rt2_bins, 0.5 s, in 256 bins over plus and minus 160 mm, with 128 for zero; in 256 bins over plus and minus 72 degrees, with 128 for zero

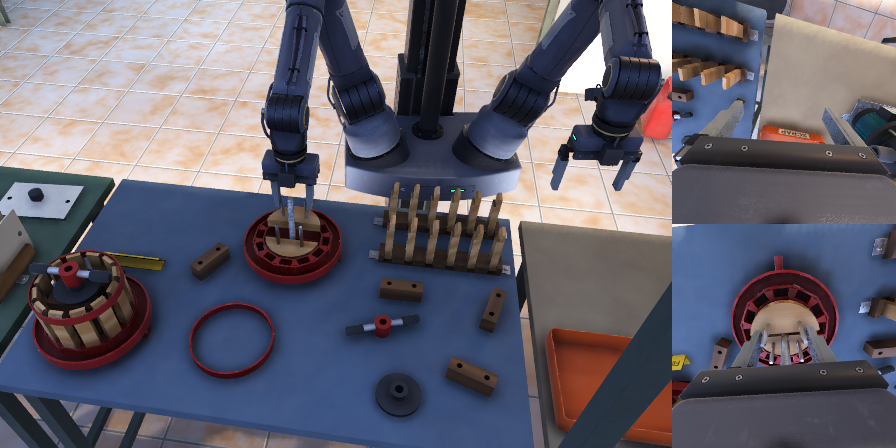R 376 -345 130, 0 1 -100, 14 99 1, 59. L 441 231 248, 0 0 -100, 0 100 0, 110. Base. Camera 1252 -246 931, -71 -1 -70, -1 100 0

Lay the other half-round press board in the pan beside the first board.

0 131 127 125 128 128 128 142 128 128 128 128 128 128 0 128 128 128
